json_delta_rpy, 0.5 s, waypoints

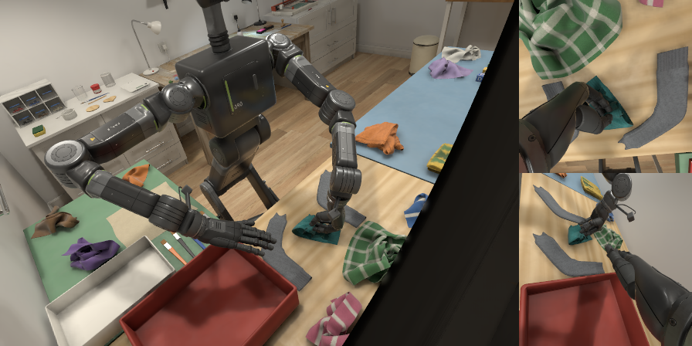R 371 -360 958, 4 4 -100, 64 77 5, 28, tips 56 104 74, 26 141 100, 4 153 102, -17 145 97, -40 123 85. L 423 -101 851, -73 -32 -61, -55 -25 80, 0, tips 16 -41 123, 22 -56 125, 4 -56 124, -13 -52 121, -28 -54 109. Base. Camera 843 -561 1619, -63 44 -64, 68 72 -17

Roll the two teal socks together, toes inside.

{"right": {"position": {"x": -0.1, "y": 0.0, "z": -0.4}, "grip": 0.30, "thumb": {"thumb_x": 0.7, "thumb_y": -0.4, "thumb_z": -0.1}, "index": {"index_x": 0.3, "index_y": 2.9, "index_z": -4.3}, "middle": {"middle_x": -0.1, "middle_y": 0.1, "middle_z": -0.1}}, "left": {"position": {"x": 13.2, "y": 4.6, "z": -10.4}, "rotation": {"roll": -0.6, "pitch": 1.3, "yaw": -0.1}, "grip": 0.01, "thumb": {"thumb_x": 0.0, "thumb_y": 4.0, "thumb_z": 1.0}, "index": {"index_x": -1.0, "index_y": -3.0, "index_z": 0.0}, "middle": {"middle_x": 0.0, "middle_y": -4.0, "middle_z": 1.0}, "ring": {"ring_x": 0.0, "ring_y": -9.0, "ring_z": 1.0}, "little": {"little_x": -1.0, "little_y": -7.0, "little_z": 0.0}}, "base": {"forward": 0.2, "left": -0.1, "turn_left": 0.0}}
